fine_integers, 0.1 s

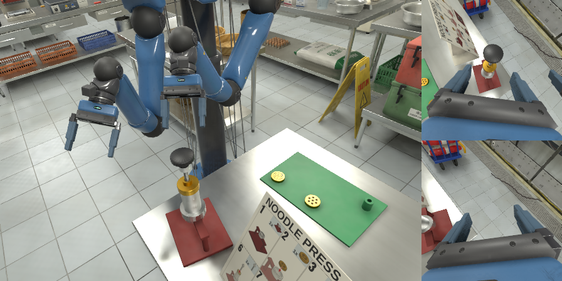R 481 -448 336, 68 -39 -62, -21 -91 35, 94. L 510 -197 370, 67 -23 -71, -32 -95 0, 86. Base. Camera 1092 -248 780, -76 15 -63, 27 96 -9
48107,-44784,33641,25006,-754,10730,9400,50980,-19682,37023,27538,-4505,11418,8613,0,0,0

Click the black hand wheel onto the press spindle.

48168,-44806,33606,25007,-753,10725,9400,48851,-18936,37996,27606,-4510,11367,8613,3,14,2
